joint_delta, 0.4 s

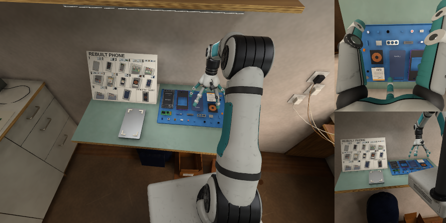R joints 16 43 84 0 71 -35, 584 -147 130, -29 7 -95, 90 35 -25, 158, tips 0 -90 147, 113 -37 129, 53 73 147, -53 73 147, -113 -37 129. Torso joints 818. Base. Camera 16 173 817, 60 -10 -80, -17 -99 0

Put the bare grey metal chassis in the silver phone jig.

R408515475530508576500t500500500i500500500l500500500 B500500500
